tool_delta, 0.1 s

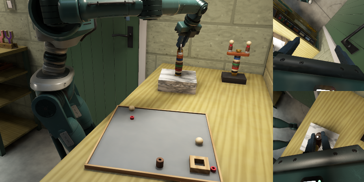R 222 226 1107, -20 87 46, 92 0 40, 18. L -55 131 1394, 0 100 0, -12 0 99, 110. Base. Camera 436, 0 40 92, 100 -1 0

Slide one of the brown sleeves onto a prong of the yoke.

R499500502500500500511 L500500500 B500500500
